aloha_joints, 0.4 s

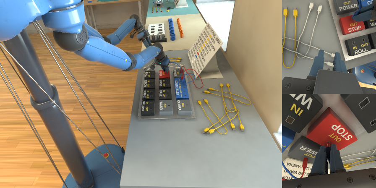R joints -31 43 42 -3 -60 8, 663 130 76, 40 18 -90, -42 91 0, 12. L joints 23 36 73 30 -102 -69, 645 335 184, 27 -41 -87, -82 -57 2, 25. Torso joints 737. Base. Camera 16 -938 807, 30 74 -60, 89 -44 -9
[0.396, 0.623, 1.275, 0.517, -1.776, -1.211, 0.26, -0.549, 0.743, 0.739, -0.057, -1.040, 0.133, 0.12, 0.737, 0.000, 0.000, 0.000]

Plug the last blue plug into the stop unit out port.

[0.395, 0.644, 1.228, 0.514, -1.759, -1.221, 0.26, -0.546, 0.842, 0.470, -0.055, -0.898, 0.138, 0.00, 0.735, 0.000, 0.000, 0.000]
